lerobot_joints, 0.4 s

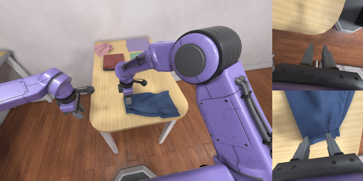R joints 135 -13 22 87 6 -56 -44, 514 -35 851, -1 0 -100, -100 0 1, 46. L joints 124 55 59 121 77 94 -58, 428 201 909, 0 0 -100, -100 -1 0, 26. Torso joints 671. Base. Head -10 50. Camera 126 -12 1383, 63 -11 -76, -18 -98 0
{"right_j1.pos": 135.0, "right_j2.pos": -13.2, "right_j3.pos": 22.2, "right_j4.pos": 87.0, "right_j5.pos": 6.0, "right_j6.pos": -55.9, "right_j7.pos": -44.4, "right_grip.pos": 49, "left_j1.pos": 123.6, "left_j2.pos": 54.9, "left_j3.pos": 58.8, "left_j4.pos": 120.7, "left_j5.pos": 76.9, "left_j6.pos": 93.6, "left_j7.pos": -58.2, "left_grip.pos": 28, "t1.pos": 671.1, "forward.pos": 0.0, "left.pos": 0.0, "turn_left.pos": 0.0, "pan.pos": -10.1, "tilt.pos": 49.9}

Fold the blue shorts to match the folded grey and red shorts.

{"right_j1.pos": 133.4, "right_j2.pos": -13.3, "right_j3.pos": 23.2, "right_j4.pos": 85.1, "right_j5.pos": 4.5, "right_j6.pos": -56.3, "right_j7.pos": -42.7, "right_grip.pos": 49, "left_j1.pos": 124.4, "left_j2.pos": 56.2, "left_j3.pos": 58.1, "left_j4.pos": 121.2, "left_j5.pos": 76.4, "left_j6.pos": 94.3, "left_j7.pos": -59.3, "left_grip.pos": 28, "t1.pos": 671.7, "forward.pos": 0.0, "left.pos": 0.0, "turn_left.pos": 0.0, "pan.pos": -10.1, "tilt.pos": 49.9}
